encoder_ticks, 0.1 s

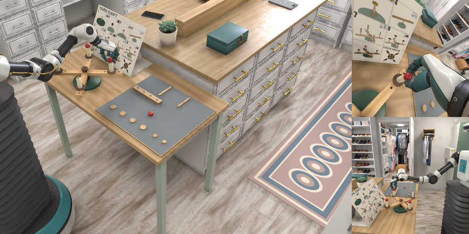R joints 49 -4 54 -29 -76 47, 665 -266 964, 0 0 -100, 72 -70 0, 21, tips 14 28 124, 23 64 126, 7 64 125, -10 43 56, -22 42 51. Torso joints 407. Base. Camera -651 -1319 2088, 65 32 -69, 45 -89 2
2600,2006,2660,1713,1186,2585,21,14,28,124,23,64,126,7,64,125,-10,43,56,-22,42,51,407,0,0,2048

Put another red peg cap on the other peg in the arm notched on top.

2600,2006,2655,1713,1191,2587,6,16,46,119,21,53,123,7,58,123,-10,43,56,-22,42,50,407,0,0,2048
